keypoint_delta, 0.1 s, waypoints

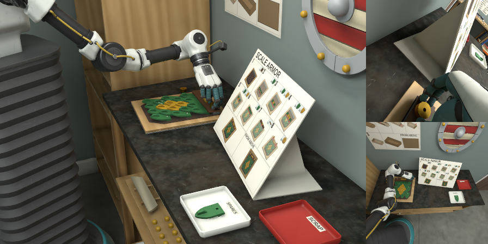R 76 699 1556, 0 100 0, 40 0 -91, 25, tips 14 27 124, 24 66 125, 6 66 125, -10 40 66, -21 39 60. Base. Camera 748, -2 44 90, 100 4 0

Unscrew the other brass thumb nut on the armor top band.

R500499500509500496491499500t500498500i500496500m500496500r500500501l500500500 B500500500
